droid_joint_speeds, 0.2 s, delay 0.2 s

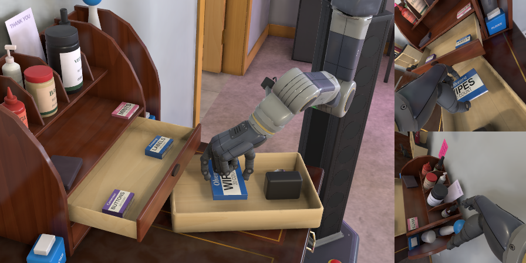R joints 11 96 -62 73 55 -98 53, 589 -22 1175, 0 0 -100, 100 0 0, 96, tips 15 -12 123, 21 106 124, 4 106 125, -13 107 122, -28 104 102. L joints -1 6 32 107 26 -87 -49, 427 292 843, 1 0 -100, -93 36 -1, 43, tips 16 -7 123, 16 -86 123, 6 -45 63, -10 -42 56, -22 -41 51. Torso joints 599. Camera 898 1056 1528, -39 -74 -54, -90 44 4

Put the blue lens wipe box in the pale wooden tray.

[0.00, 0.00, 0.00, 0.00, 0.00, 0.00, 0.00, 0.00, 0.000, 0.000, 0.000, 0.000, 0.000, 0.000, 0.000, 0.000, 0.000, 0.000, 0.000, 0.000, 0.000, 0.000, 0.000, -0.02, -0.09, -0.03, -0.15, 0.01, 0.23, -0.04, 0.71, 0.000, 0.000, 0.000, 0.000, 0.000, 0.000, 0.000, 0.000, 0.000, 0.000, 0.000, 0.000, 0.000, 0.000, 0.000, 0.000]
